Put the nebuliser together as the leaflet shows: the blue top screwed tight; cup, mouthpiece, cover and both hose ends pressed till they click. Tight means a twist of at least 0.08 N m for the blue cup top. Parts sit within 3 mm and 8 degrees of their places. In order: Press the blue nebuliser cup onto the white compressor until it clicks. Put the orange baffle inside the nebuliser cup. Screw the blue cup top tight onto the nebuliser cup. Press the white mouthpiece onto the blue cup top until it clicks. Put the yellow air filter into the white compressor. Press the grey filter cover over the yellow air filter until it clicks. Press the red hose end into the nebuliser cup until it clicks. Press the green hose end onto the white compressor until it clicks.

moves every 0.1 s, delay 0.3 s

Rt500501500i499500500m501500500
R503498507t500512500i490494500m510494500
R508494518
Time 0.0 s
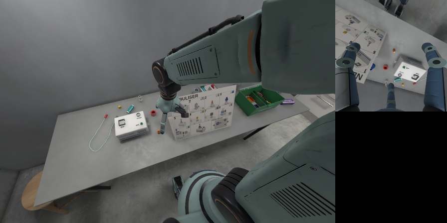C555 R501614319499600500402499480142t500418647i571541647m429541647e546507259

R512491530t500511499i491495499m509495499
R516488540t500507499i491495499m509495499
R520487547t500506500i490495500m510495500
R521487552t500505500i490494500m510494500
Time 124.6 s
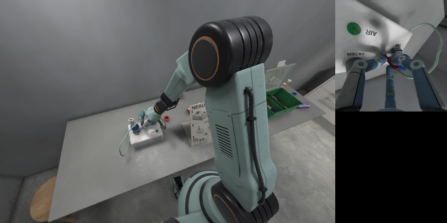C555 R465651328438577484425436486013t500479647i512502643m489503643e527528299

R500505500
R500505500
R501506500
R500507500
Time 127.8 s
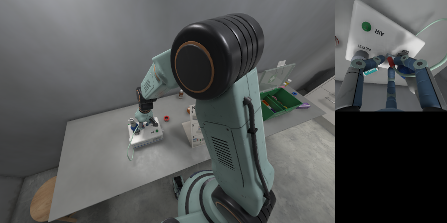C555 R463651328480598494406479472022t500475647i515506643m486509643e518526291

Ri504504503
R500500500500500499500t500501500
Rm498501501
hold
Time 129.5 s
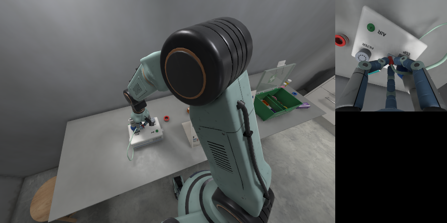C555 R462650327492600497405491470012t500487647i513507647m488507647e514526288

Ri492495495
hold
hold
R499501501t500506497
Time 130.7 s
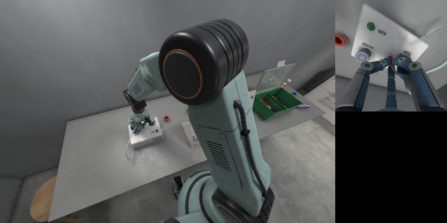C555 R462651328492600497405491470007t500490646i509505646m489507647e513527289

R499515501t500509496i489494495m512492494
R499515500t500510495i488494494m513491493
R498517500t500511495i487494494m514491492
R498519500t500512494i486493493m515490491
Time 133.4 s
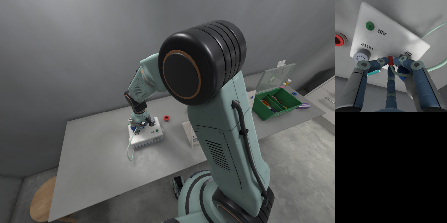C555 R462652328491600497405491471016t500483646i514507646m486508646e513527290

hold
R500499500i499500500
hold
R500498500
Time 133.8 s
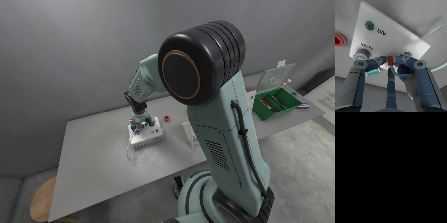C555 R462653328491600497405491471025t500480646i518510646m482510647e513528290

R500492500
R500484500
R500475500
R501467500
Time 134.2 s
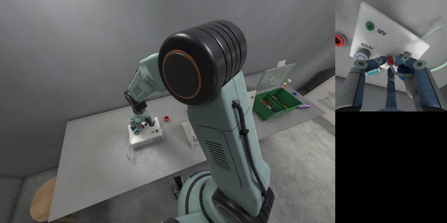C555 R462651328491600497405491471025t500480647i517510646m482510647e514527289

R500464500
R500466500
R500473500
R500480500
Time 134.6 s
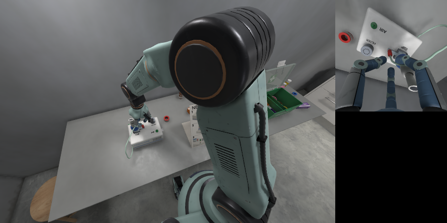C555 R462640328491600498405491471025t500480647i517510647m482510647e518523285

R500488500
R500496500
hold
hold
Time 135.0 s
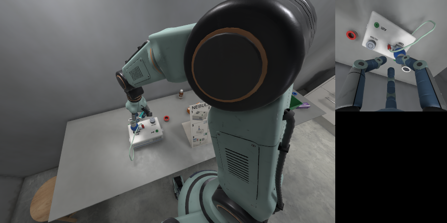C555 R462629328491600498405491470025t500480647i517510647m482510647e522519281

hold
R499499501500499499500t500499500i501500500m499501499
R493491505500496499500t500497500i503501500m498502499
R485482511500492500500
R476480516501485500500m498501500
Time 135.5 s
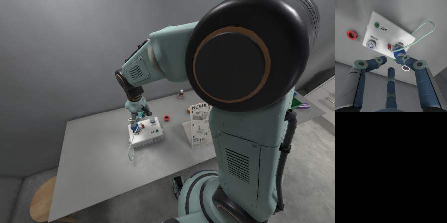C555 R462628328491600497405491470025t500480647i517510647m482510647e522519281

R470482520502477499500i501501500
R470492519503470499500
R473504515503466499500
R478512510503465499500
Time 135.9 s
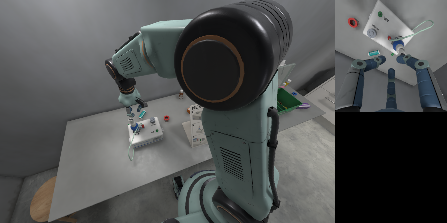C555 R454621333493600497412492454030t500477647i520511647m480512646e519521283

R482516507503465500500
R485518506502465499500
R486520505502465499500
R487522503502465499500
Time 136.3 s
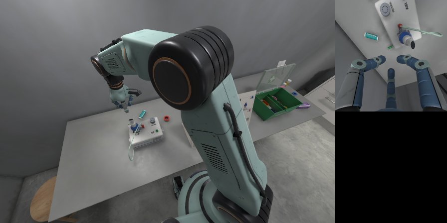C556 R443623339496600498446496416030t500477647i520512647m480512646e510529288

R488524502502465499500
R487528502501466499500
R486532502501467499500
R486536501501472499500
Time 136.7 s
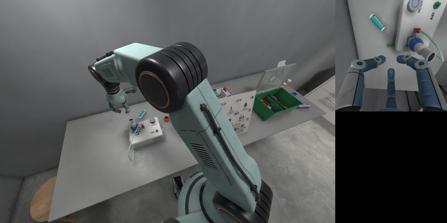C556 R437632341498600499497499400030t500477647i520512647m480512646e503536292

R489537500501480499500
R494530500500488500500
R498521500500494500500
R500511500
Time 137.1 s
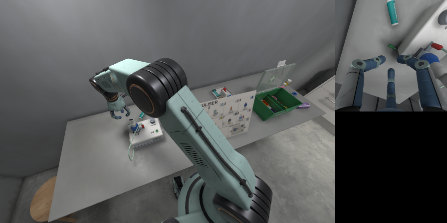C556 R431647341500600500541500409030t500477647i520512647m480512646e495545295

hold
hold
hold
hold
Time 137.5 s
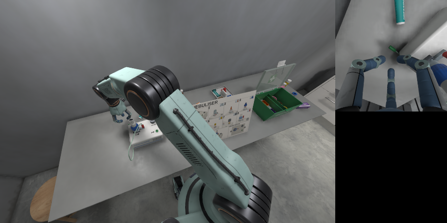C555 R430655342501600500549500413030t500477647i520512647m480512646e492550297

R496509500500497498500
R493518500500494496500
R493523500499491493500
R495523499499489491500
R497519498500492493500
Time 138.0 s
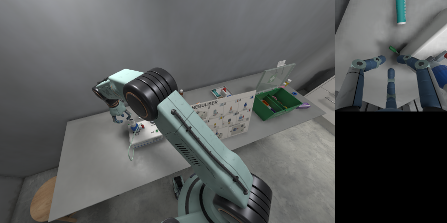C555 R429657342503600500551499414030t500477647i520512647m480512646e491552297

R499515499500496497500
R501508500500498499500
hold
hold
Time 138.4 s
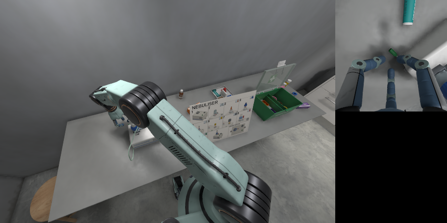C555 R428666341513599501561492421030t500477647i520512647m480512646e484563298

hold
hold
R504506500500502504500
R508513500500504507500
R508517500500506509500
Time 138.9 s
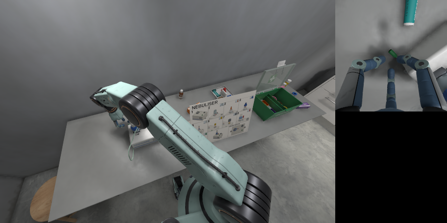C555 R428667341513599501562492422030t500477647i520512647m480512646e484565298

R504519500500506509500
R502520500499504506500
R500518500
R500515499500500500500
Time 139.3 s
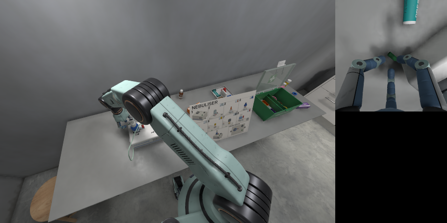C555 R430673341503600500557498418030t500477647i520512647m480512646e487561300

R500510499
R500505500
hold
hold
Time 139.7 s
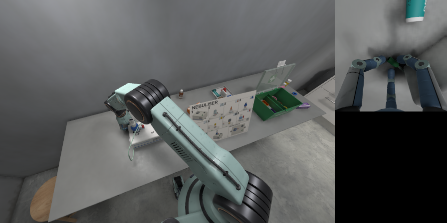C556 R430680341500600499556500417030t500477647i520512647m480512646e487564301

Rt500499500
hold
hold
R500500501i501500500
R500499501
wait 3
